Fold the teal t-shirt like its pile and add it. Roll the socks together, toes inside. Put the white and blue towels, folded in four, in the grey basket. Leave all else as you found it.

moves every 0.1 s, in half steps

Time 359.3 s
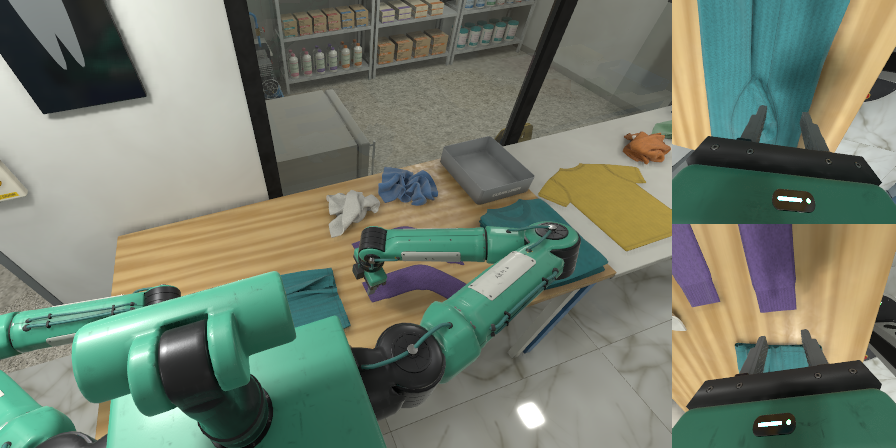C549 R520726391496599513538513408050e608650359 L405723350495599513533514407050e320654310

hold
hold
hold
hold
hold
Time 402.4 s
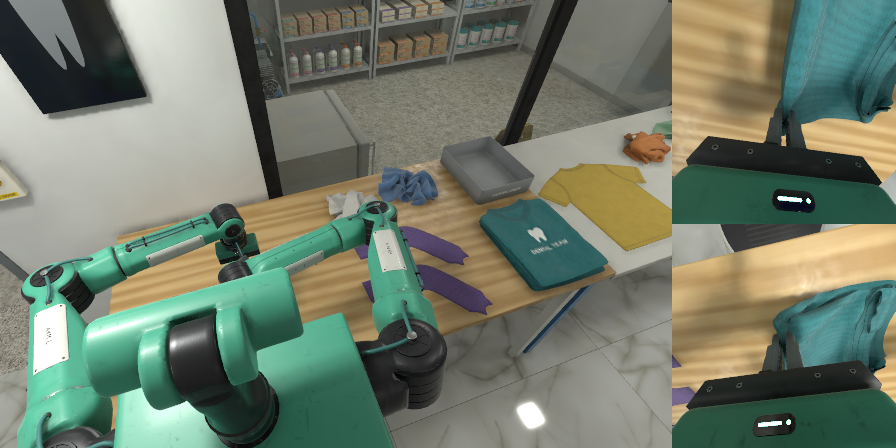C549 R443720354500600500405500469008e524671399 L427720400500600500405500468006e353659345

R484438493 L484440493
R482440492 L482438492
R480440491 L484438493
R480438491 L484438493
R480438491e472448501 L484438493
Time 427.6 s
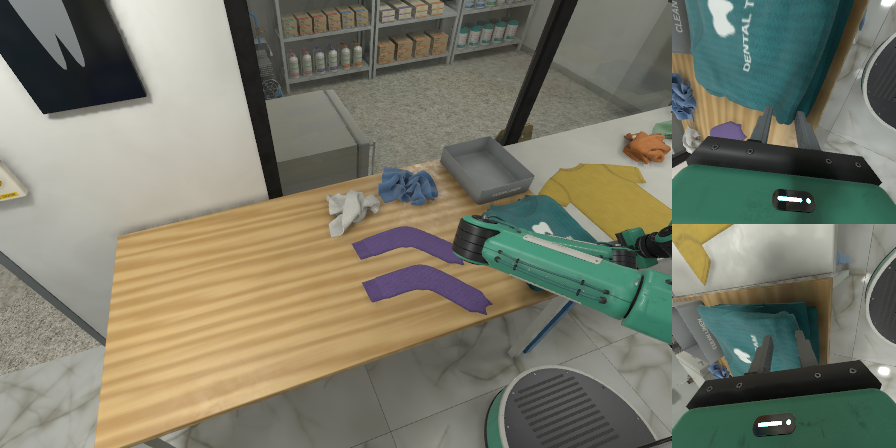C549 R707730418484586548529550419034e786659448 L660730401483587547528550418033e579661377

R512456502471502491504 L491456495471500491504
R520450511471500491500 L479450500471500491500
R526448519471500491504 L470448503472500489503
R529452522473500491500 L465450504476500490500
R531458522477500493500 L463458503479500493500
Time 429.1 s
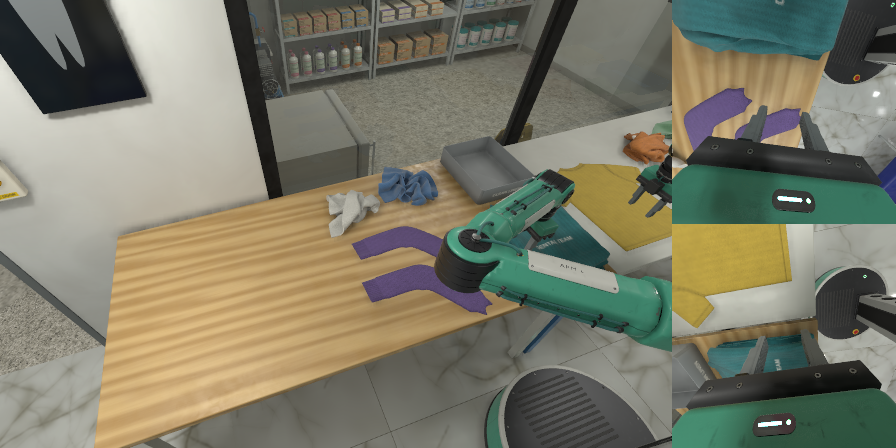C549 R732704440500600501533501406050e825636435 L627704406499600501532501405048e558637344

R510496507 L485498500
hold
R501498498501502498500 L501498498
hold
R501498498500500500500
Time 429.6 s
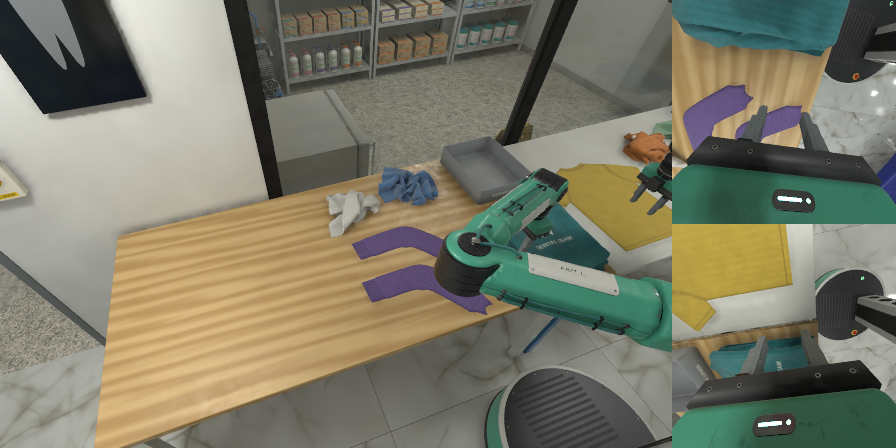C549 R734704442501600500533500405050e826636435 L624704407500600500532500405048e558637343

hold
hold
B500505500
B501512500
B502521500
B502530500
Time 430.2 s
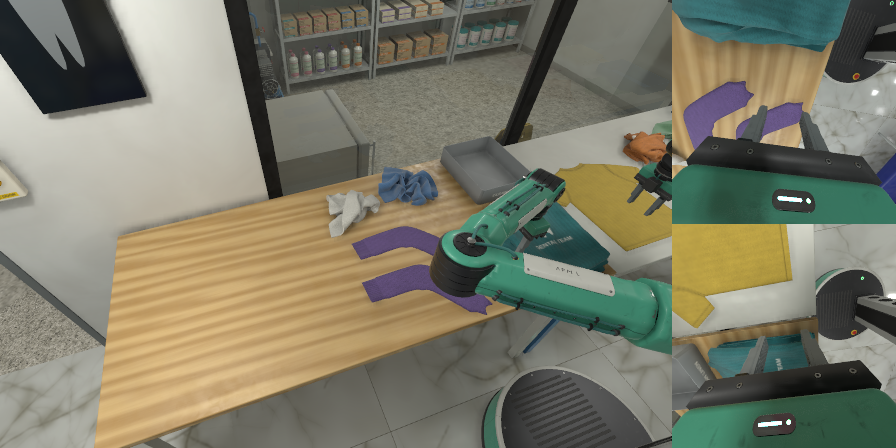C549 R730704441500600500533500406050e821636433 L620703406500600500532500405048e553637342

B503539500
B504546499
B504551499
B504557500
B504561500
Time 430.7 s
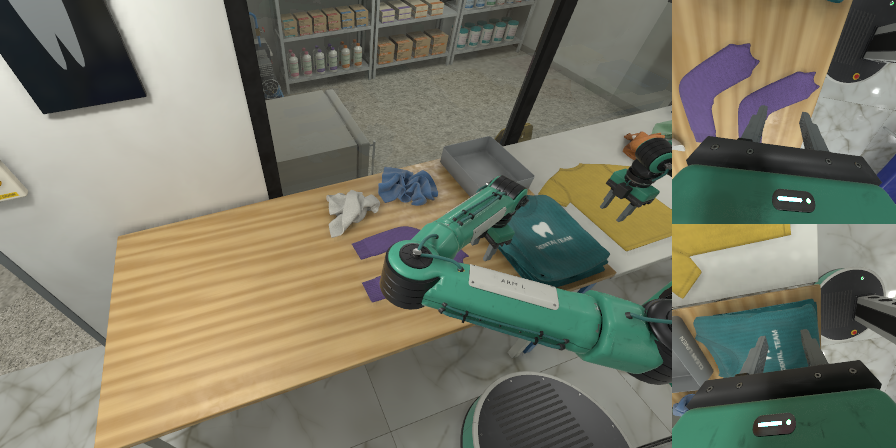C549 R704704435500600500533500406050e796636427 L595704400500600499532500405048e528637336

B505565500
B505568500
B505569500
B505569499
B506568499
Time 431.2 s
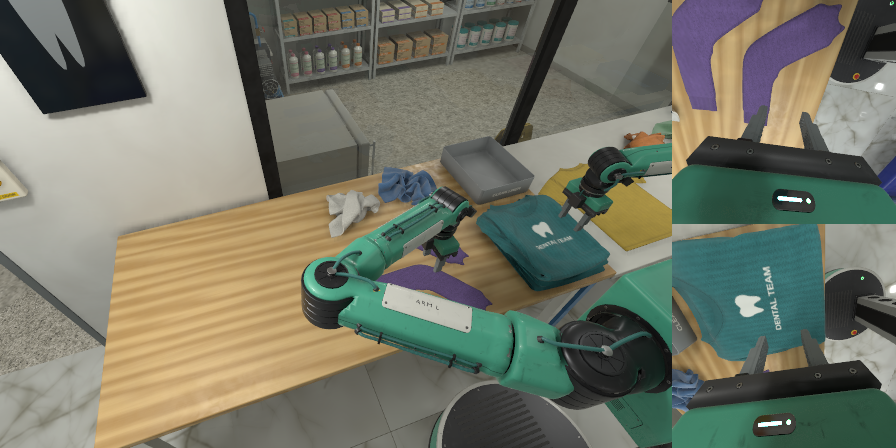C549 R668703426500600500533500405050e760636418 L558704391500600500532500405048e492637328

B505567500
B505562500
B504558500
B504553500
B503546500
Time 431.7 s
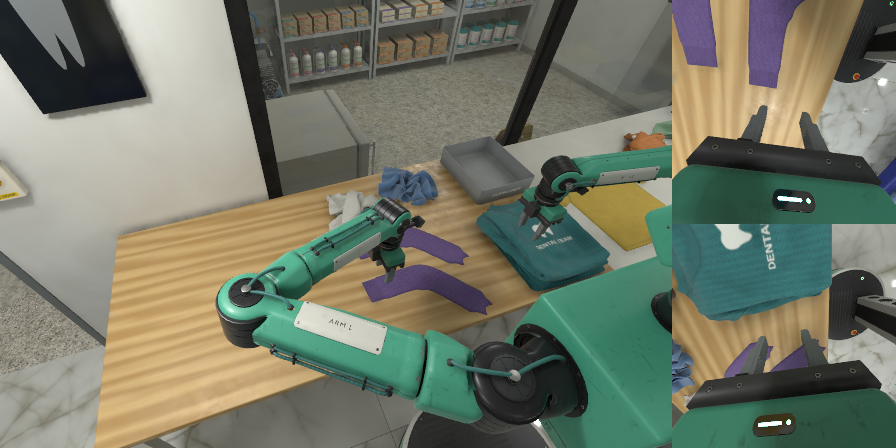C549 R635703418501600500533500405050e728636411 L526704384500600500532500405048e459637320

B503538499
B502531500
B502524500
B501514500
B501506500
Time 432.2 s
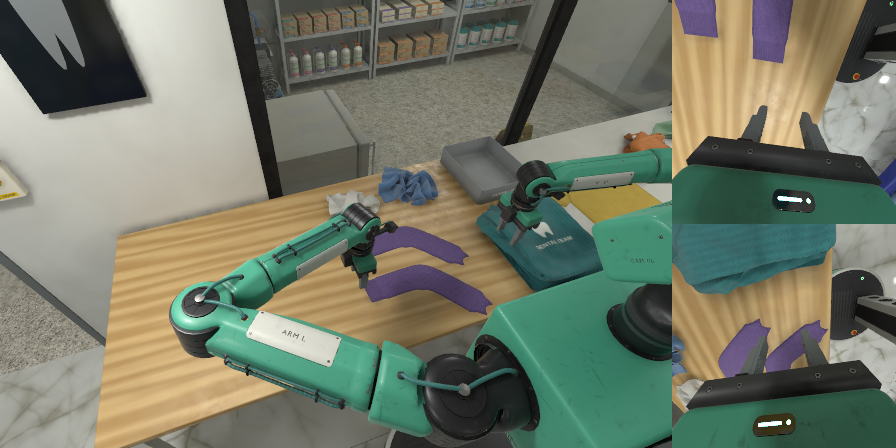C549 R620703415501600500532500405050e713636407 L510704380500600500532500405048e444637317

hold
hold
hold
hold
hold
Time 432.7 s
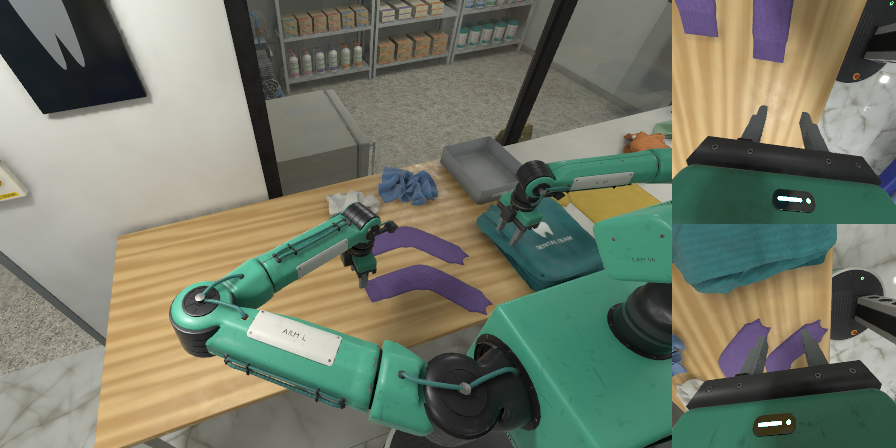C549 R621704415500600500532500405050e712636407 L511703380500600500532500405048e444637317

hold
hold
R500498500500498500500 L501498504500496500500
R497498501500496500500 L501498511500490500500
R493500502500494500500 L503500518500484500500
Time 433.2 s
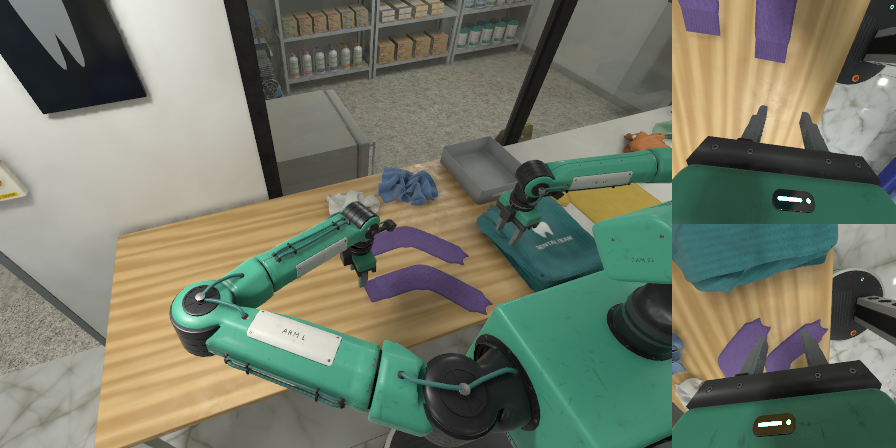C549 R620703415500600500534500406050e712636407 L511703382500600499535499406048e444637318

R492502504500492500500 L502500526500480500500
R490502505500490500500 L502500532500476500500
R489504507500490500500 L501502536500472500500
R489506509500488500500 L503504537500470500500
R489506509500488500500 L503506537502468501500
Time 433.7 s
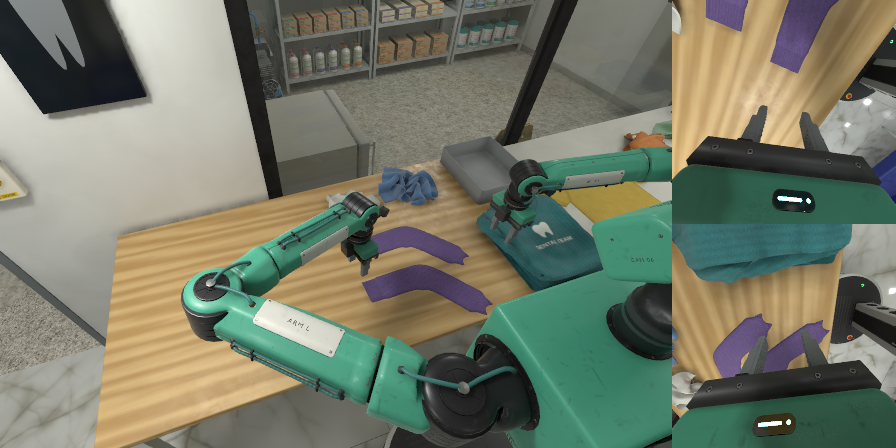C549 R617704417501600500541499409050e709636409 L511704390500600499554499416048e447638325

R487508507502488501500 L503506537502470501500
R487510507502488501500 L503508537500470500500
R487512508499488502500 L505510537500470500500e515500532
R487512508499488502500 L505510537500470500500
R489514509500488500500 L505510537500470500500
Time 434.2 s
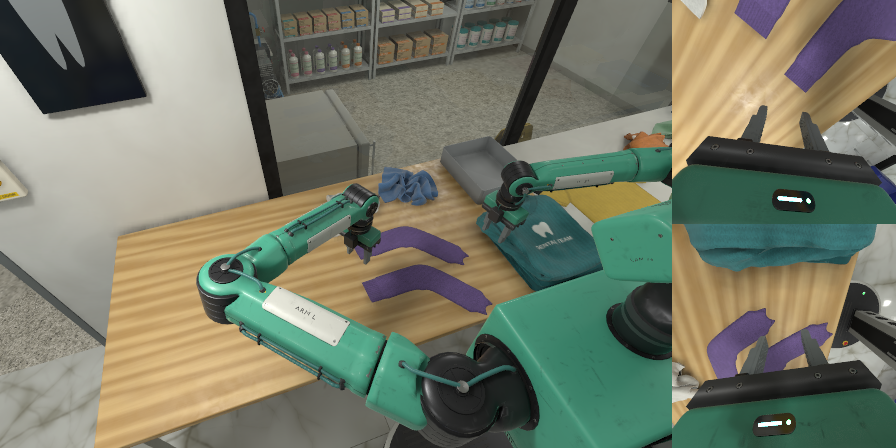C549 R614708420500600500552500414050e705638411 L512707400500600499576499435048e451638333

R489516507500488500500 L506512535500470500500
R487516508500488500500 L506514535502470501500
R487518508502488501500 L506516535502470501500
R487520508502488501500 L503516537500468500500
R489520509500490500500 L505516537500470500500
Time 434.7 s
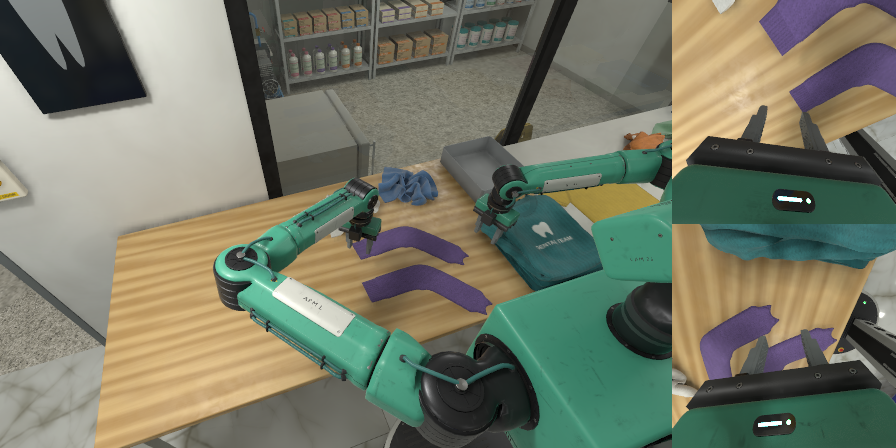C549 R610713423500600500561500421050e701640414 L513711411500600500592500460048e455641340

R489522509500490500500 L505520537499470502500
R487522508500488500500 L506522535499470502500e523506533
R486522510500488500500e481510509 L506520535502470501500
R487524508500488500500e481508509 L506520535502470501500
R487526508500488500500e481508509 L508524536500470500500
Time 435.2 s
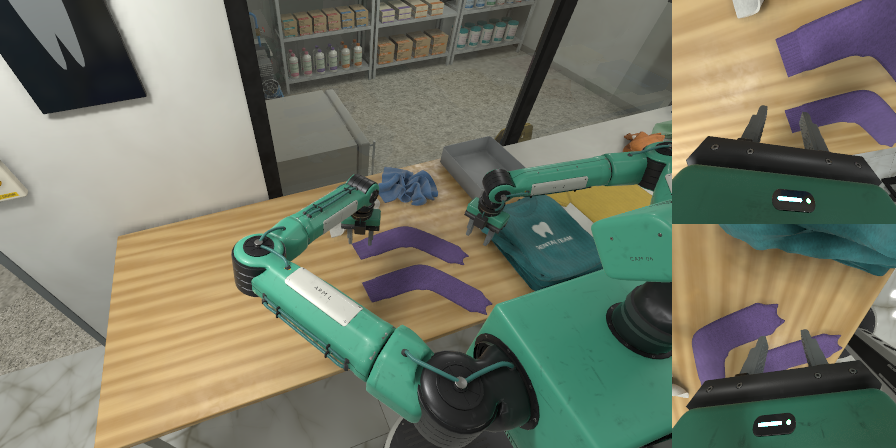C549 R606720426500600500570500429050e696643416 L514718423500600500600500491048e461644349

R487528508500488500500 L508526536500470500500
R486532510502488501500 L508532536500470500500
R487540508501488503500 L508542536502470501500
R489548509500490500500 L508554536502472501500
R487556508500490500500 L508566534500474500500
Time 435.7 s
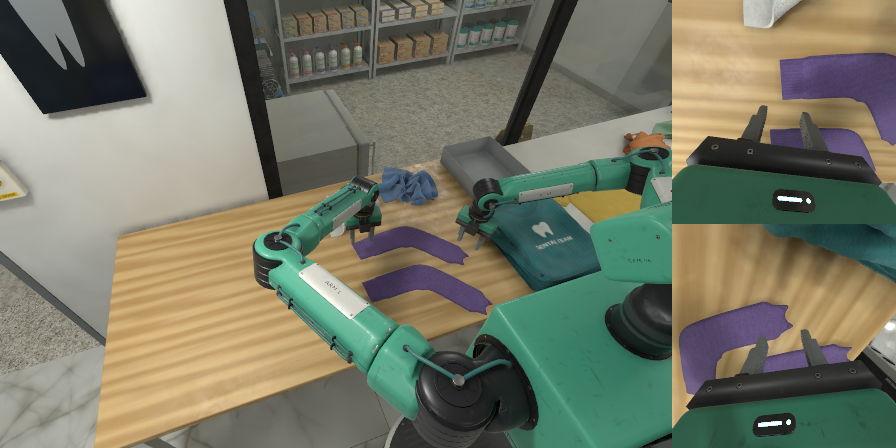C549 R603731429500600500578500437050e691648417 L516729433500600499598500519048e469651356

R487556508500490500500 L507564530500476500500
R491550508500492500500 L505556525502480501500e533528523
R492536504502494501500 L505542518502484501500
R495524503502496501500 L505528510502490501500
R498512499 L503514503500494500500
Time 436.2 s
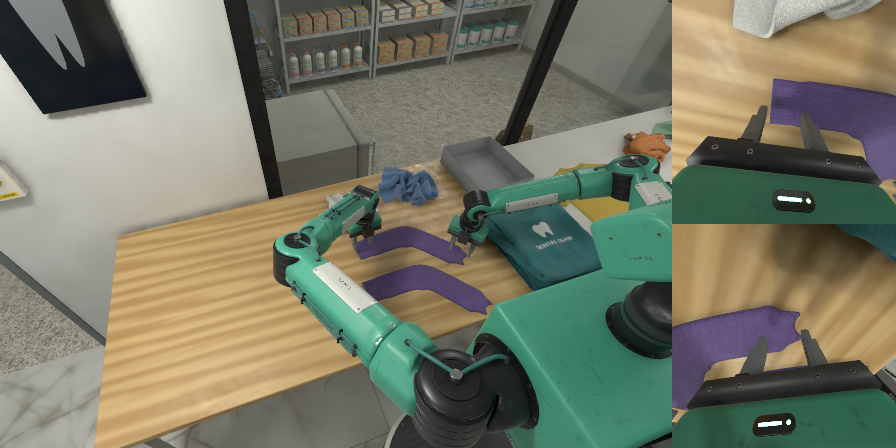C549 R600743431500600500582500443050e686654418 L518743440500600500593500536048e476658362

L500502500500498500500
hold
R501498498
R501500498 L499500497
R501506498 L499506497
